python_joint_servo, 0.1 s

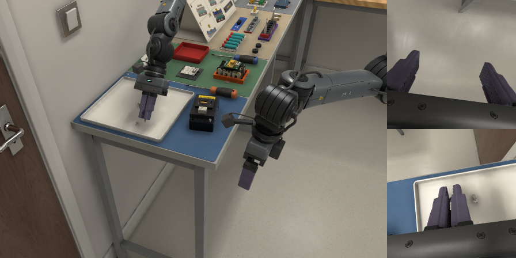R joints 49 49 -86 79 -18 -9 -110, 583 -261 55, 53 35 -77, 54 -84 0, 8. L joints 12 -5 -12 90 30 -100 100, 500 145 109, 5 -14 -99, -89 -46 2, 94. Torso joints 627. Base. Camera 954 566 742, -43 -64 -64, -82 57 -1
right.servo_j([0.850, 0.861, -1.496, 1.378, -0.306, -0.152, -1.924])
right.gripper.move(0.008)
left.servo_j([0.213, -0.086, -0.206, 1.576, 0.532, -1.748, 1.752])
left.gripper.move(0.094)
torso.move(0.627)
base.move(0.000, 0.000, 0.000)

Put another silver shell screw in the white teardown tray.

right.servo_j([0.820, 0.825, -1.505, 1.306, -0.256, -0.116, -1.950])
right.gripper.move(0.000)
